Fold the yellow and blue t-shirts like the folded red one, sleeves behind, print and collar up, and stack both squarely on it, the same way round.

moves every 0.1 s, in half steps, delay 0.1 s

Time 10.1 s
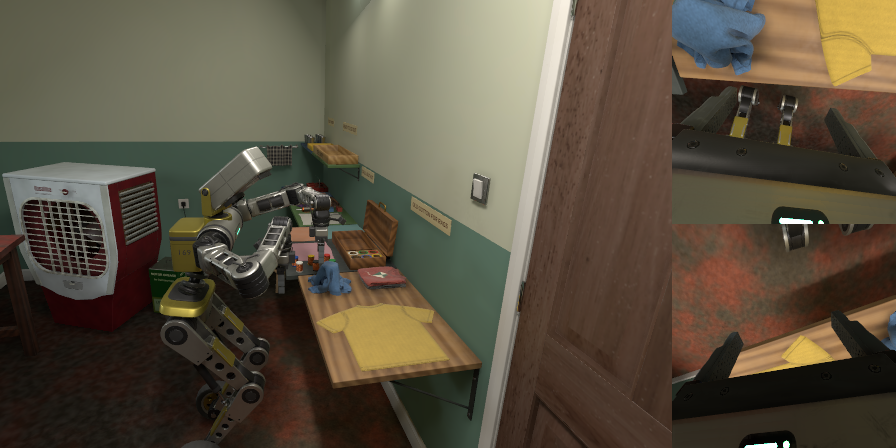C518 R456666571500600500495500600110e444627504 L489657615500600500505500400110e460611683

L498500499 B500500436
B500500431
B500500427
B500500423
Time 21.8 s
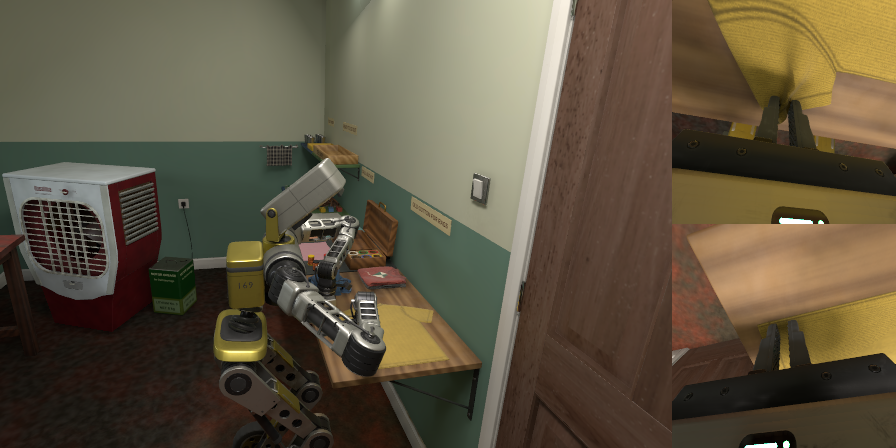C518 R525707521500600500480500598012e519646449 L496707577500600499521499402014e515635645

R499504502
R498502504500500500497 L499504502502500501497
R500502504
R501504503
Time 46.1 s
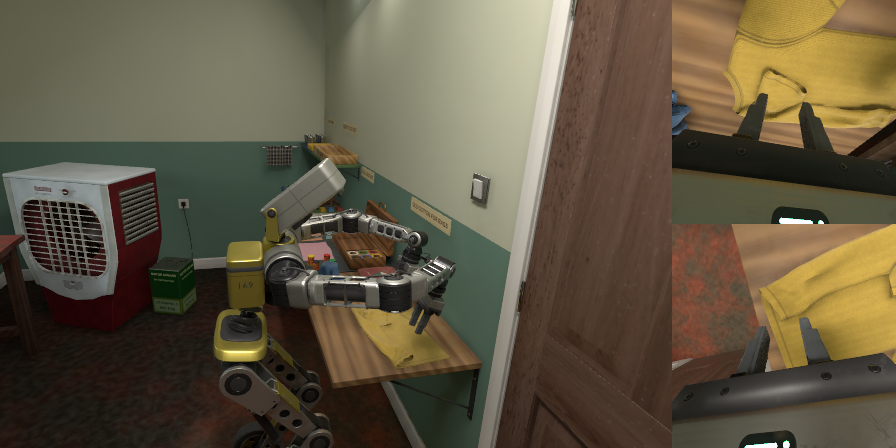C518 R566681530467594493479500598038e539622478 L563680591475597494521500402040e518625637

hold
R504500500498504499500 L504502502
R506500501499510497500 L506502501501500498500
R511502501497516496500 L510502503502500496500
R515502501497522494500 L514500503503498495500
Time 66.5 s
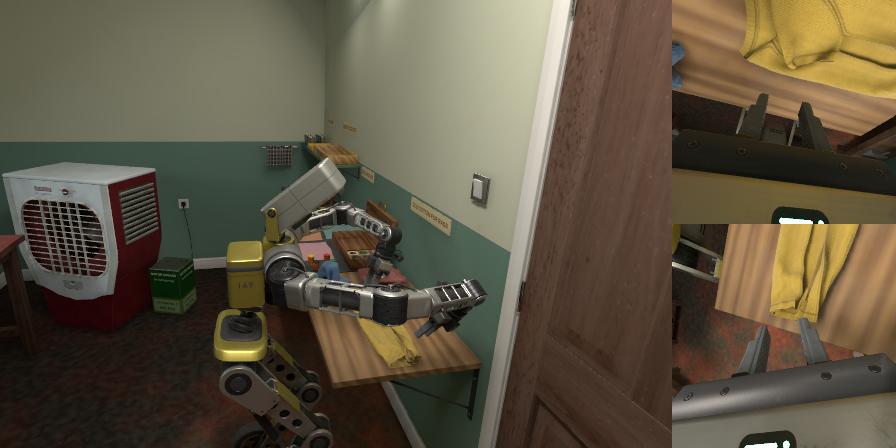C518 R569678518446579529574528561037e535626468 L534675589467594493527502404039e511622652

R507508486510524519500
R508508488510524519500
R507510490509526518497
R506510492509526518500
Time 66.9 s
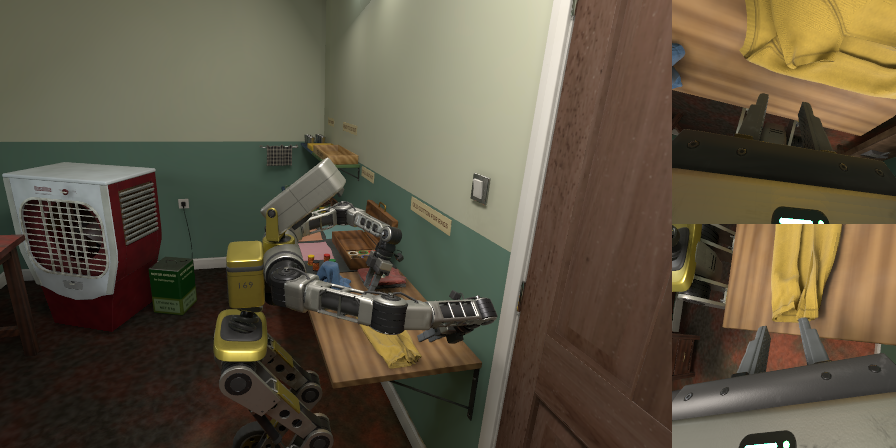C518 R571680515443568546580535548037e535631467 L534675589467594493527502404039e511622652

R505510494510526519500
R504510497510524519500
R504510500509524518500
R504510502510526516500
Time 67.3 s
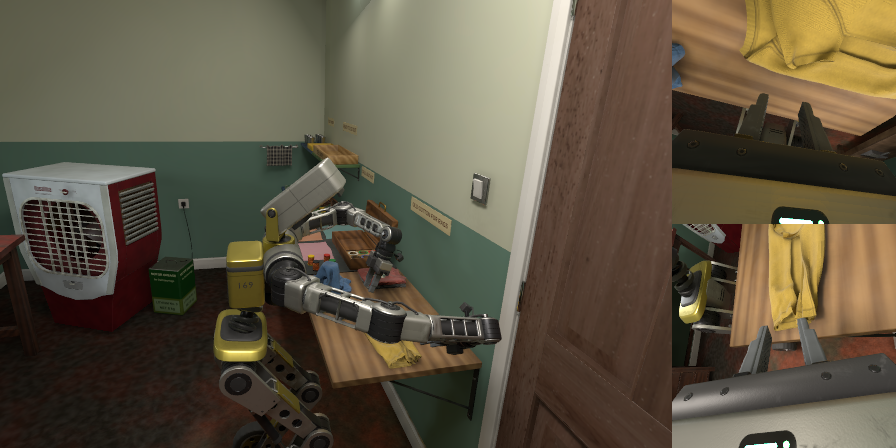C518 R572682514445555562583544534034e533637465 L534675589467594493527502404039e511622652

R503512504511526517500
R501514503510526519500e488512485
R503518504509526518500e488514485
R503520504509524518500
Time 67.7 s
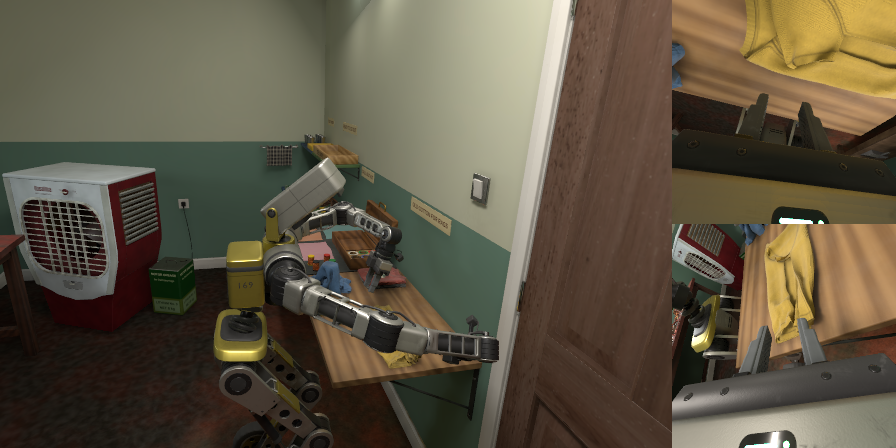C518 R573684514451544575582552523034e531640462 L534675589467594493527502404039e511622652

R502524505510524519500
R502526505510526519500
R502528505509526518500
R502530505509526518500
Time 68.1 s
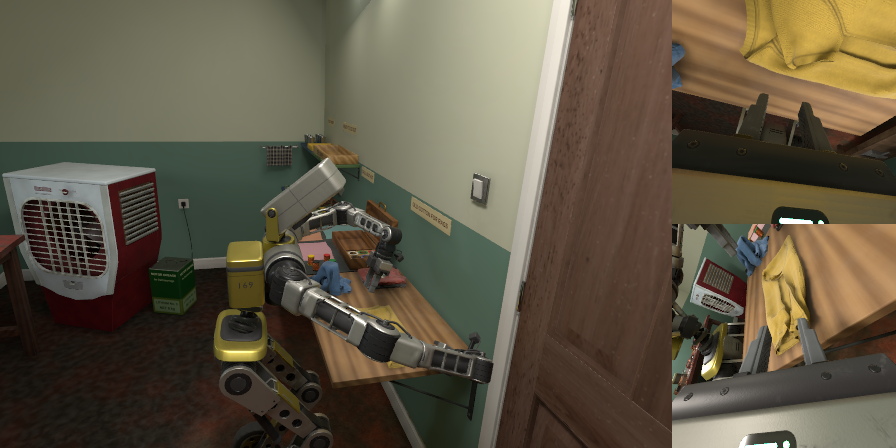C518 R573690515462531587576564511034e527646459 L534675589467594493527502404039e511622652

R502530505510524519500
R500528504510522516500
R500526504507520513500
R500520504504514509500
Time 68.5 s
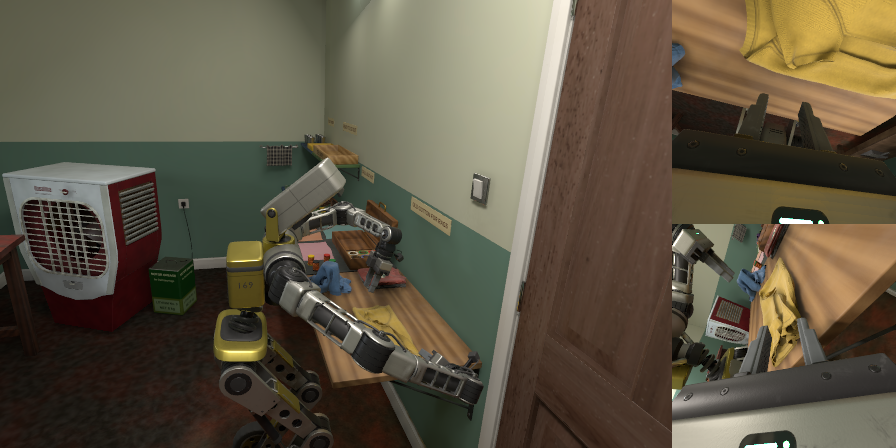C518 R573696516473522594570572503034e525650457 L534675589467594493527502404039e511622652

R499512502503510506500
R499506502
R500502500
hold
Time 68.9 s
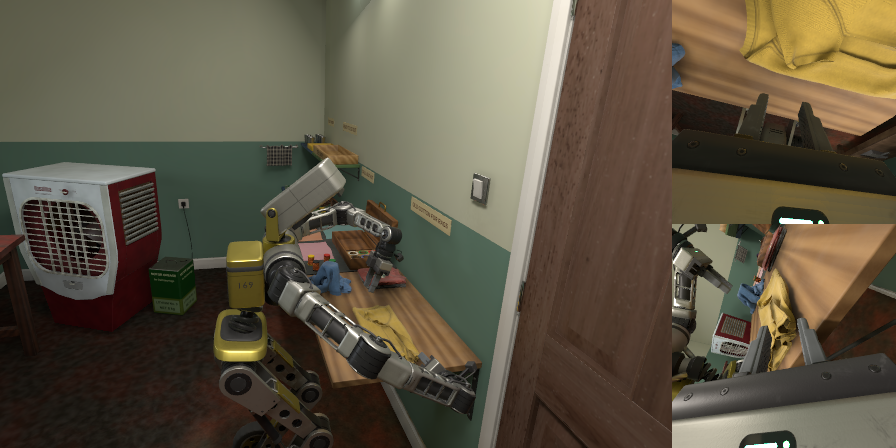C518 R573699517480518596566575500034e523652455 L534675589467594493527502404039e511622652

hold
R500500504
R498502508
R497504514502500501500
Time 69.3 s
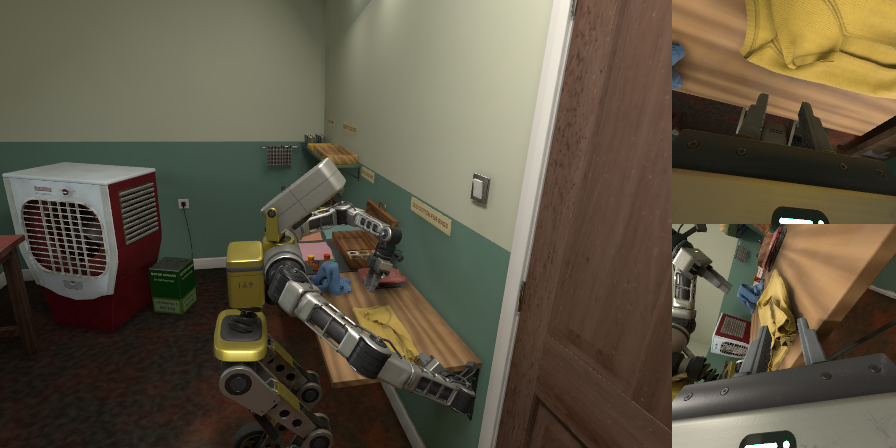C518 R573699518480518596566575500034e523652455 L534675589467594493527502404039e511622652

R497506519
R496506525
R495506527499500502500
R495504527
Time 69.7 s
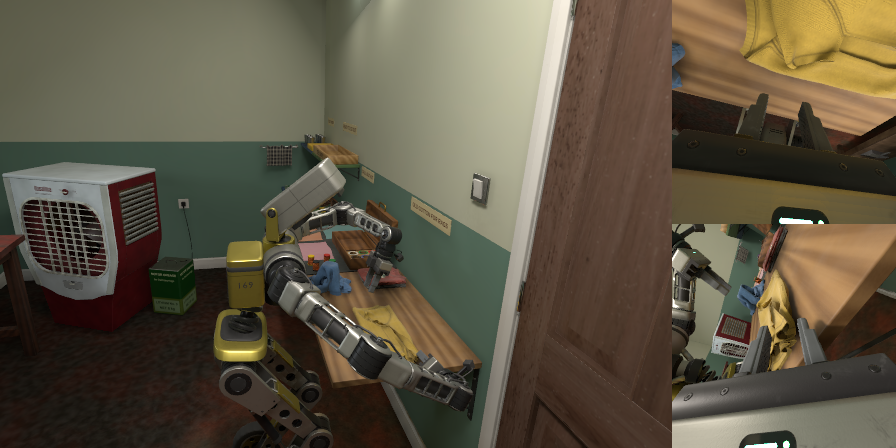C518 R573700521480517596566575501034e523653456 L534675589467594493527502404039e511622652

R493504526
R494502524
R495502522
R496500516
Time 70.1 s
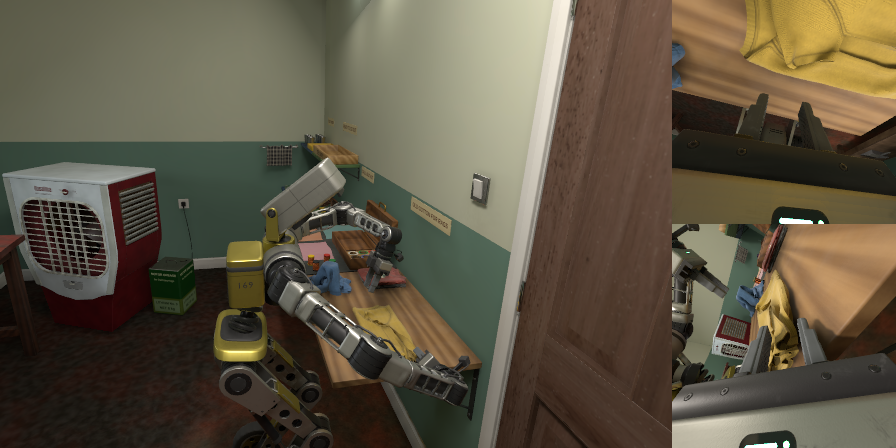C518 R571701527480517596565576500034e523654457 L534675589467594493527502404039e511622652

R497500510500500500493
R498500504
R499500502500500500491
R497500501e503494499
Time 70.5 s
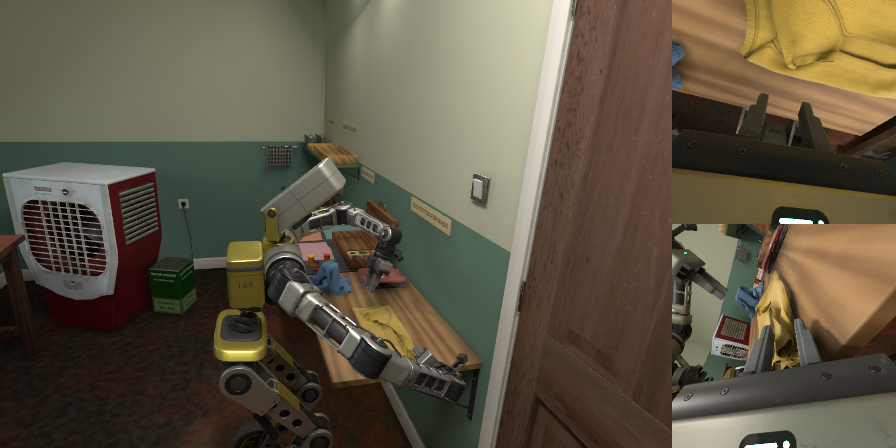C518 R571701530480517596565576500027e524654457 L534675589467594493527502404039e511622652

R496500500500500500491
hold
R498500499500500500495
hold
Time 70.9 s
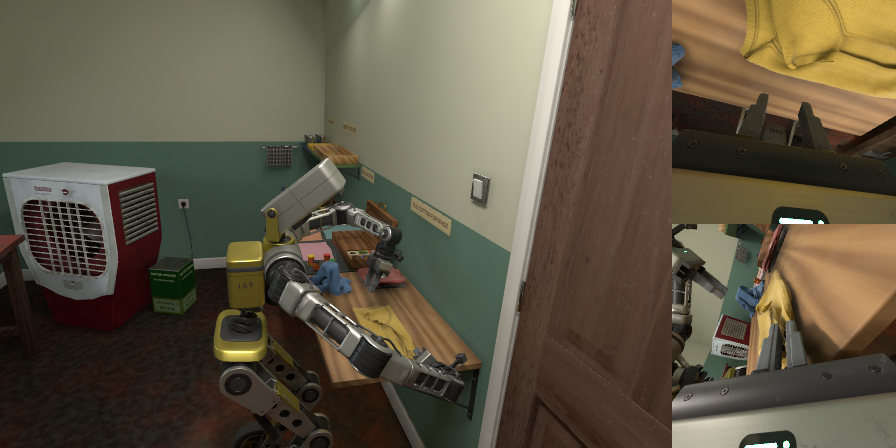C518 R570701530479517596565576500002e524653456 L534675589467594493527502404039e511622652

R498502499
hold
R498500499
hold
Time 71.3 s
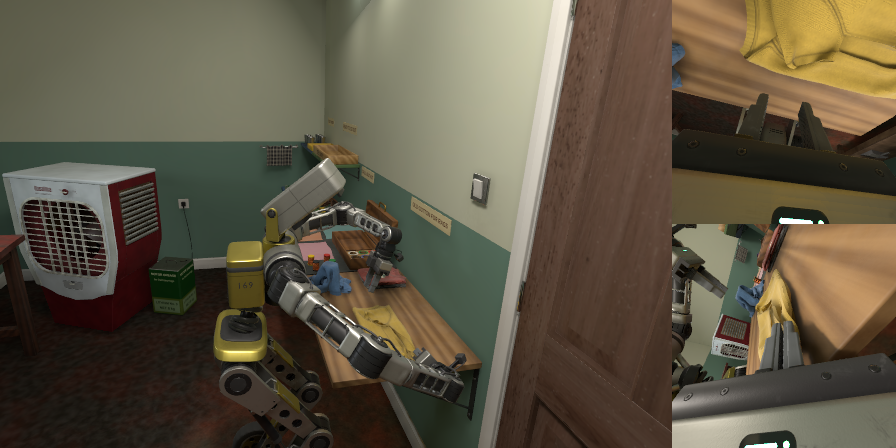C518 R570701530479517596565576500002e524653456 L534675589467594493527502404039e511622652

hold
hold
R506496501
R511494501
R516492504
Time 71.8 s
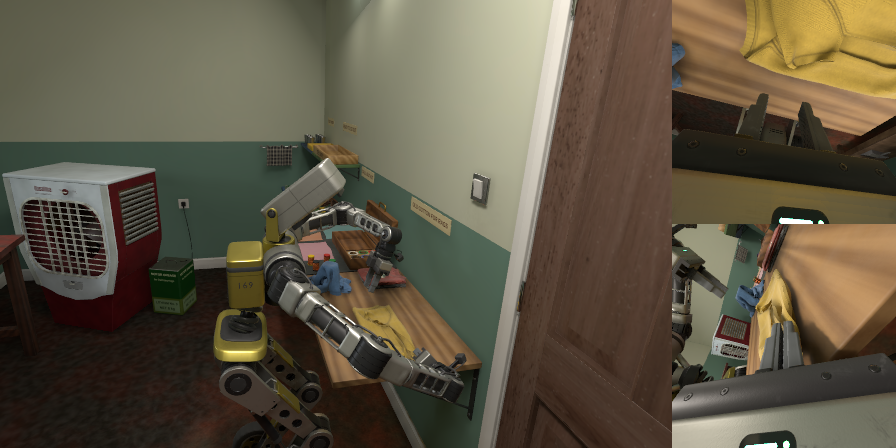C518 R570701529479517596565576500002e524653456 L534675589467594493527502404039e511622652

R522490505501502503500
R529490506500502504500
R533492506
R534496509497500505500
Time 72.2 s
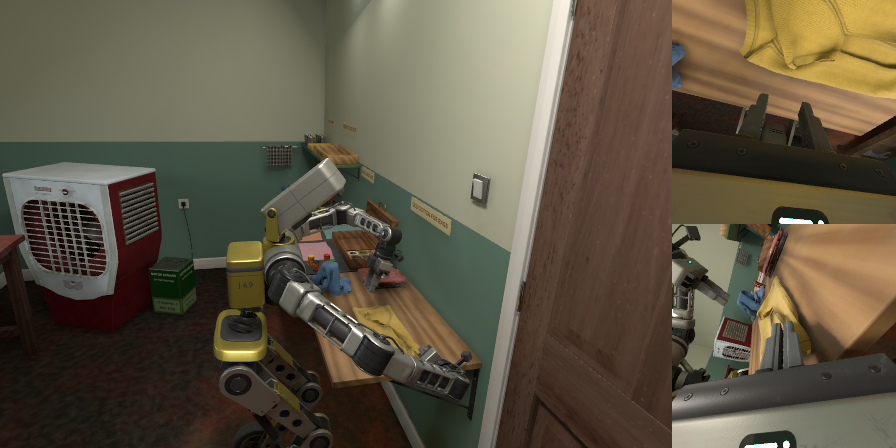C518 R575699530480517596564577500002e526653459 L534675589467594493527502404039e511622652

R534500509498502508500
R534504509498502508500
R534508509498502508500
R532510508498502508500
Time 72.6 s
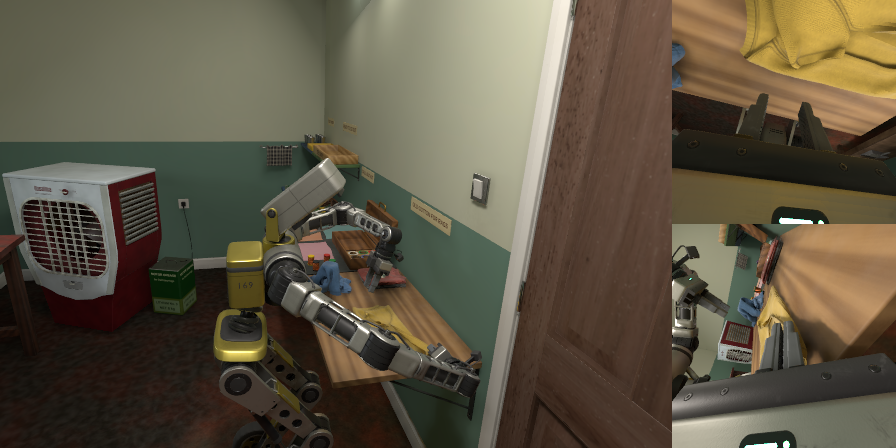C518 R582698532480517596560580498002e531655467 L534675589467594493527502404039e511622652

R526510507498502508500
R520510506499502506500
R513508505
R505504503499500502500
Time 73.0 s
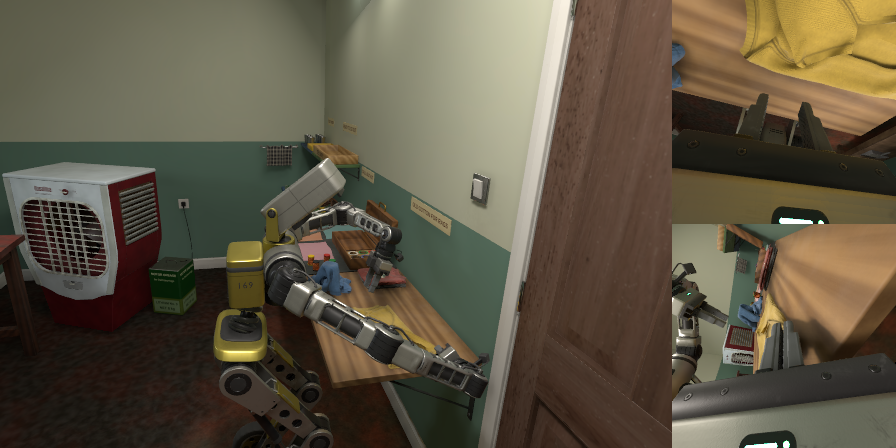C518 R588700533480517596556583497002e534658478 L534675589467594493527502404039e511622652

hold
hold
hold
R510506503500500504500
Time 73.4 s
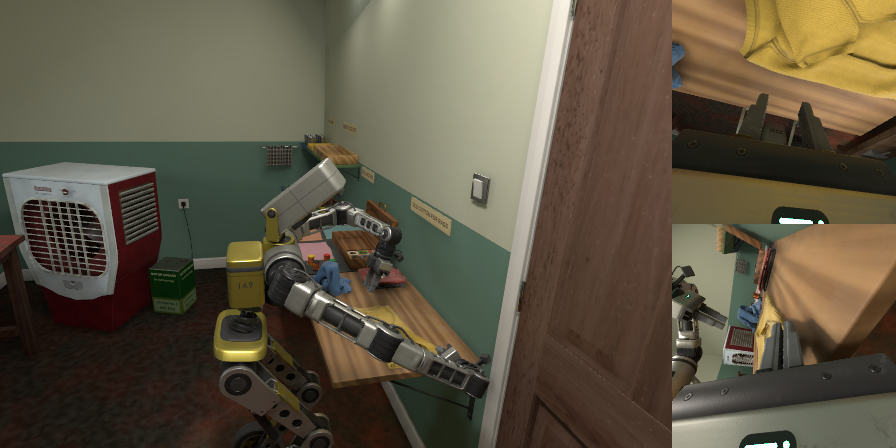C518 R589701534480518596555583496002e535659480 L534675589467594493527502404039e511622652

R512510506499502506500
R506508510501500503500e505514556
R501500503502498492500e502506522
R499492502505496478500
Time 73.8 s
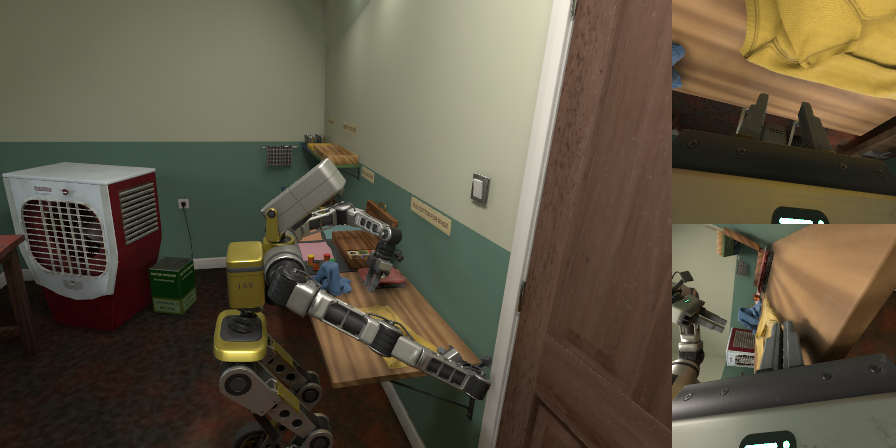C518 R590703535480517596553584496002e536662489 L534676589467594493527502404039e511622652

R493488496508494468500
R488486494507494465500
R483482494507494465500
R483482494508494463500
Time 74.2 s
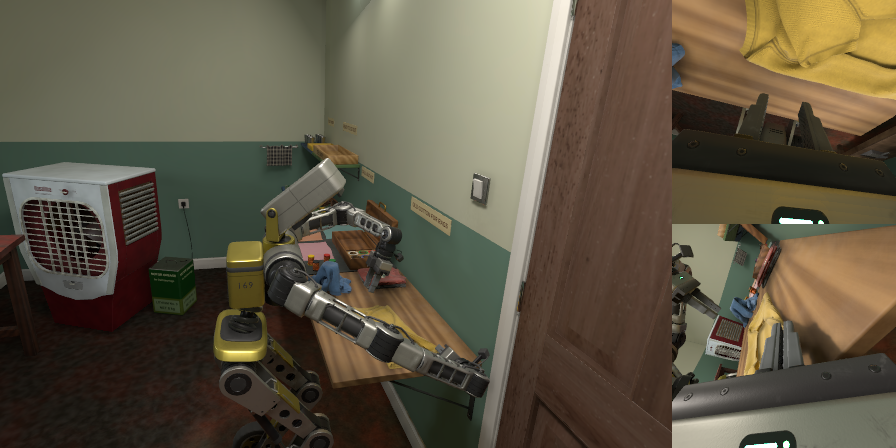C518 R588700534480517596571570503002e535659480 L534676589467594493527502404039e511622652

R482486495508494463500e490480459
R484488496508494463500
R487490495507494465500
R488492496507492465500
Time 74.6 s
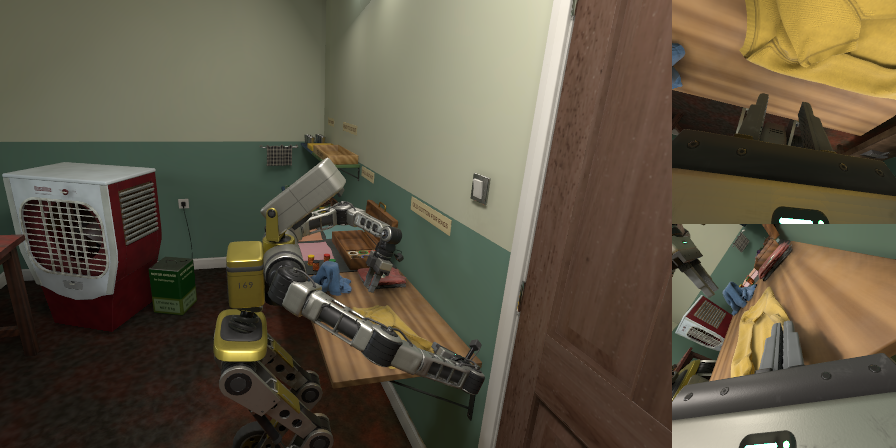C518 R585697533480517596587548509002e532655470 L534675589467594493527502404039e511622652

R488492496507492465500
R487492495509494464500
R488494494509494464500
R488496496507494465500
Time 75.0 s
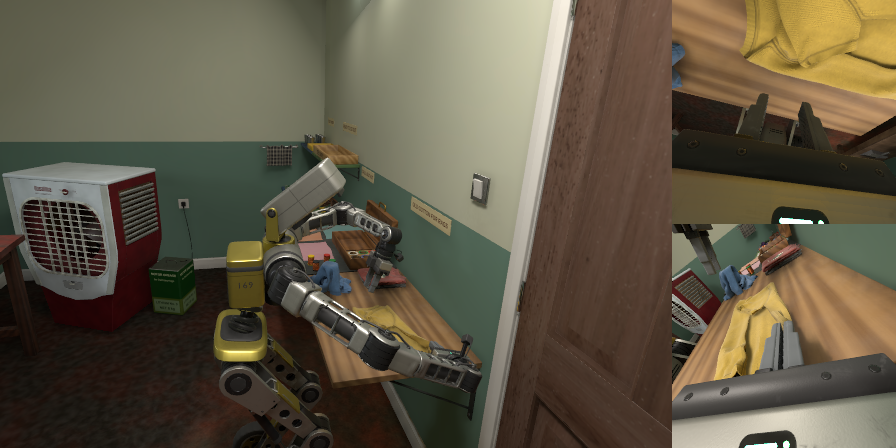C518 R582695532480517597596522516002e530654466 L534676589467594493527502404039e511622652

R488496496507494465500
R488494496508492463500
R488496496508492463500
R488498496507494465500
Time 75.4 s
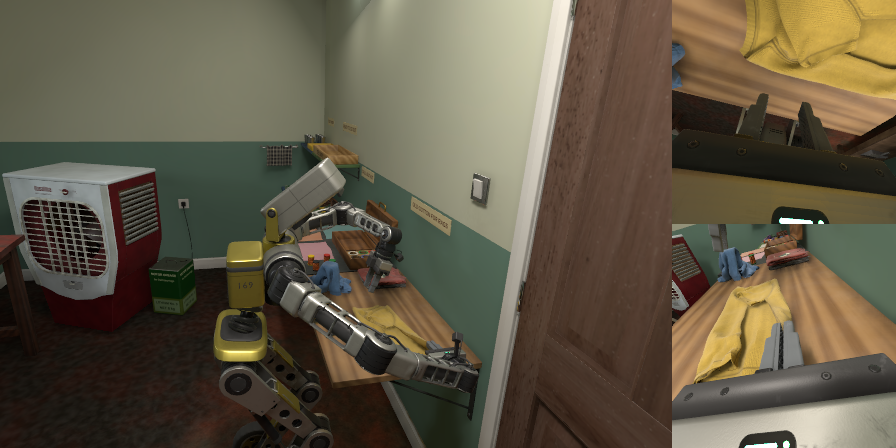C518 R580694531479517596597495522002e528655462 L534675589467594493527502404039e511622652

R487500495507494465500
R488502496509494466500
R488504496509494466500e494498490
R488506496507494465500
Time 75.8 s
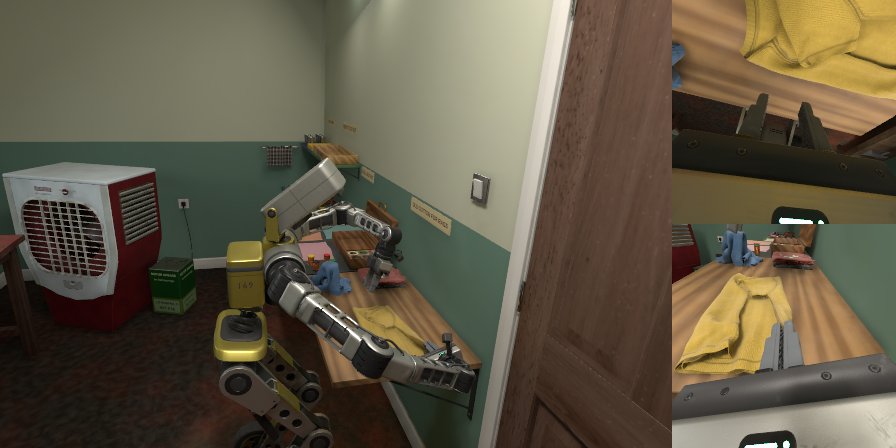C518 R577694531480517596592469525002e525655459 L534676589467594493527502404039e511622652

R488504496508494463500
R488506498508492463500
R488508496507492465500
R488508496507494465500
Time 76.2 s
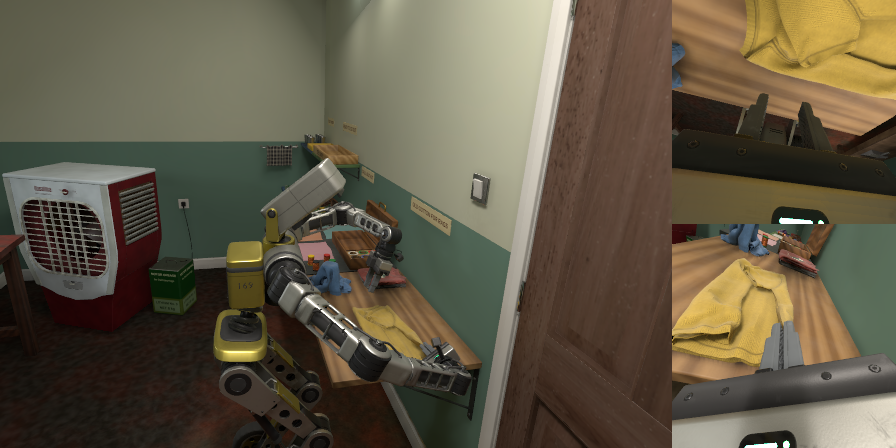C518 R574696530479517596578444527002e523656457 L534675589467594493527502404039e511622652

R487508495508494463500
R486508497508494463500
R488508498507494465500
R488510496507494465500
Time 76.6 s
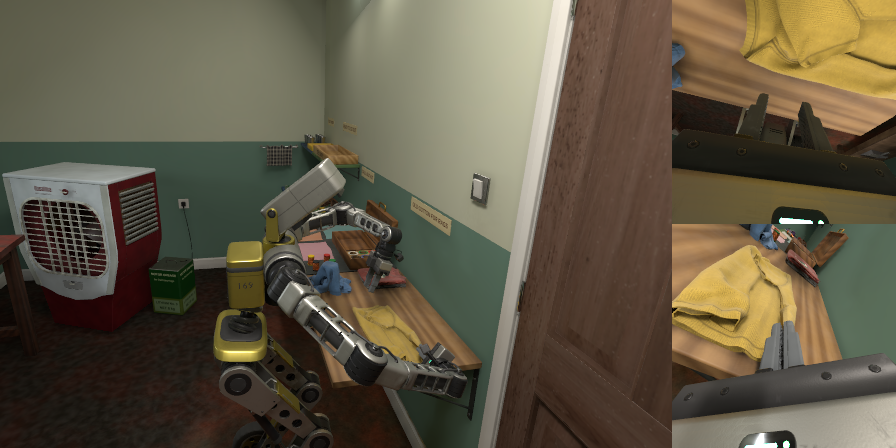C518 R572697529480517596559424526002e521657455 L534675589467594493527502404039e511622652

R488510498509492466500e480530499
R487510500508492468500e469556504
R488510498507494470500e463570510
R490510497506496471500e460574520
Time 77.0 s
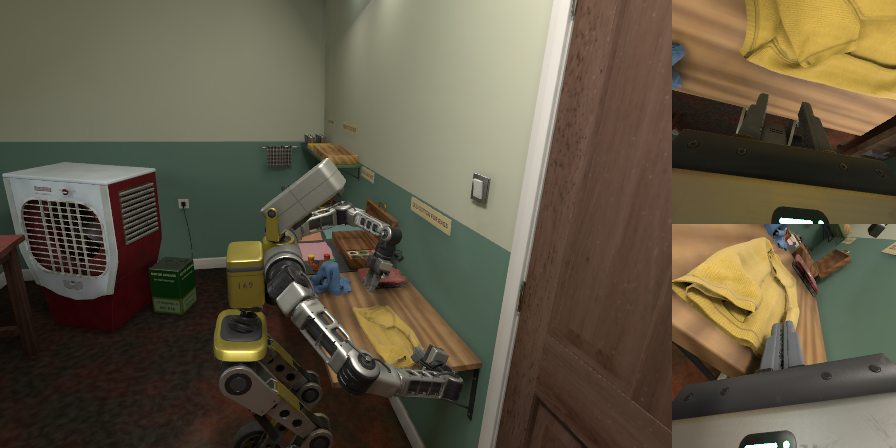C518 R569699529479517596537410524002e517664455 L534675589467594493527502404039e511622652

R490508497507496474500e463576533
R493508496505496478500e469568538
R496506495502498483500e479552536
R499504497503498490500e486532527
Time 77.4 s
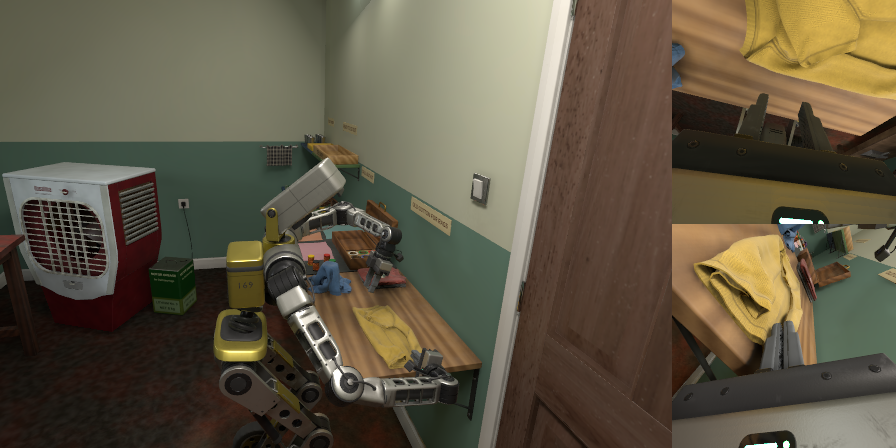C518 R567702528479517596520404522002e509679461 L534676589467594493527502404039e511622652

hold
R500500500501500498500
hold
hold
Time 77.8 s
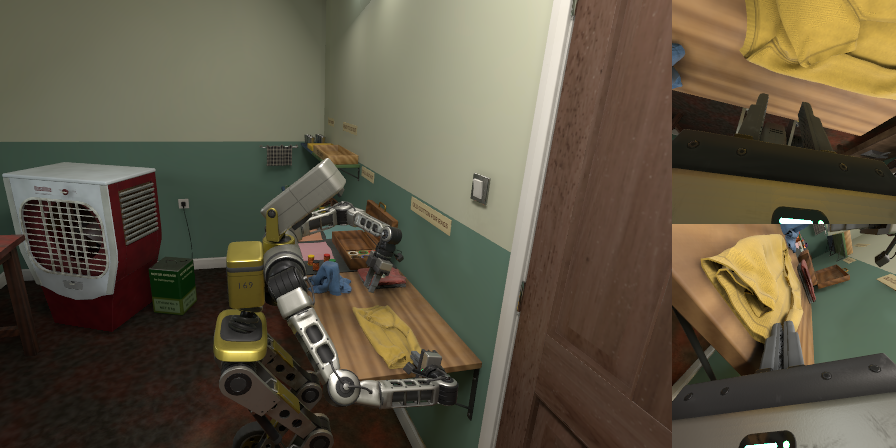C518 R567702528479517596516404521002e507683464 L534675589467594493527502404039e511622652

R499500493498502504500
R498500486497502510500
R498500483498502512500
R497500485499502511500
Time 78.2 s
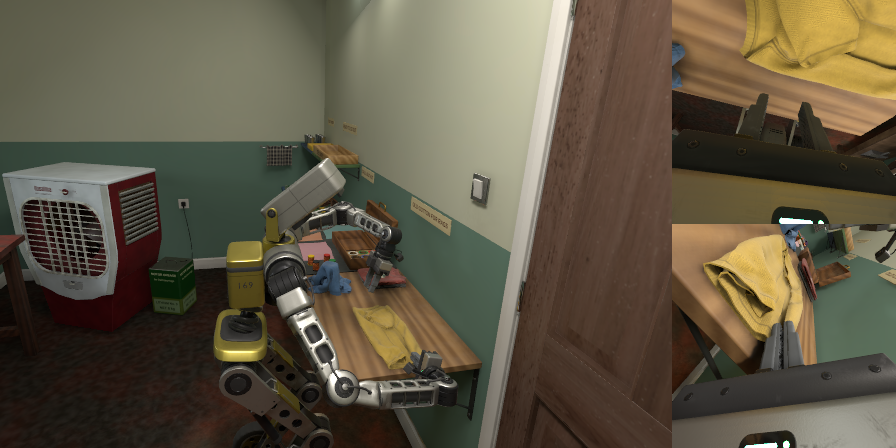C518 R566702525480517596522405522002e507683463 L534675589467594493527502404039e511622652

R498500490499502506500
hold
hold
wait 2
R500498500500500500515
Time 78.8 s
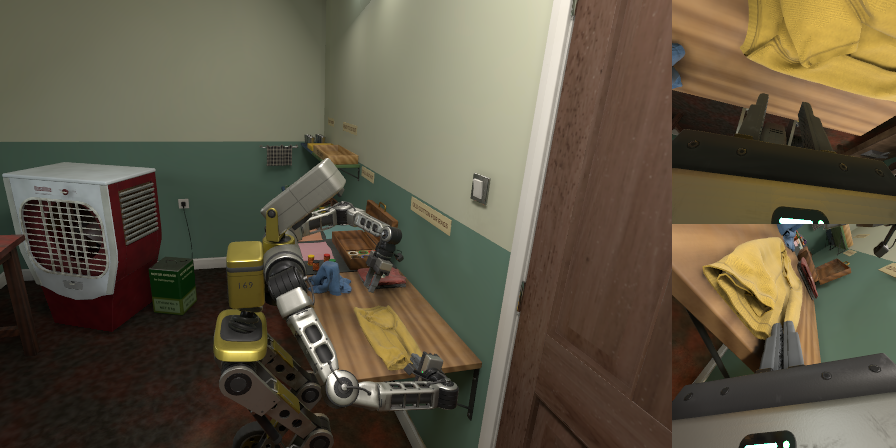C518 R566702524480517596525406522002e506682462 L534675589467594493527502404039e511622652

R500496500500500500511
R501496494
R503496486
R505496473
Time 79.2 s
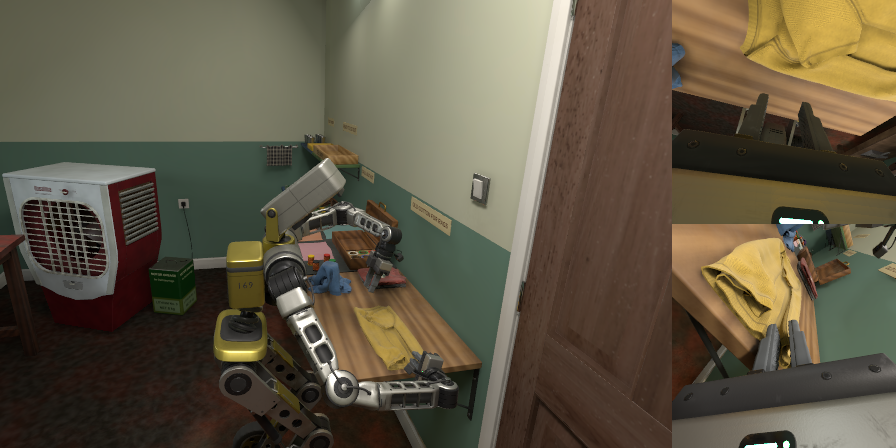C518 R566701523480517596525406522013e506682461 L534675589467594493527502404039e511622652

R507496465
R509494457
R510492455
R507494470
